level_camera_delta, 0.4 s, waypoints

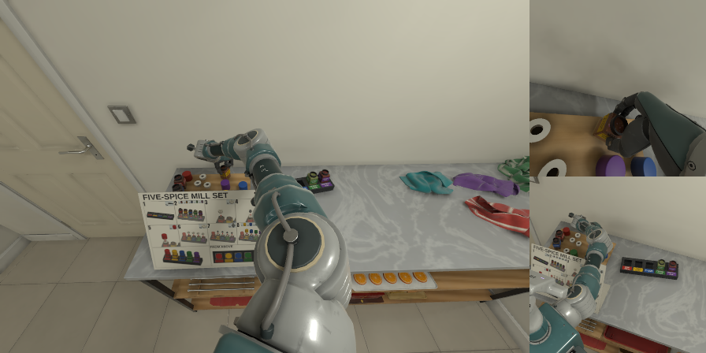R -213 631 685, 1 100 -1, 44 0 90, 39, tips 15 19 124, 24 73 125, 6 73 125, -10 40 62, -21 40 56. Base. Head -70 45. Camera 708, 0 71 71, 100 0 0

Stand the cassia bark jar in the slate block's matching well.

R505459499500500500485t502522496i499488498m499489497r500500496l500500497 B500500500 E500500
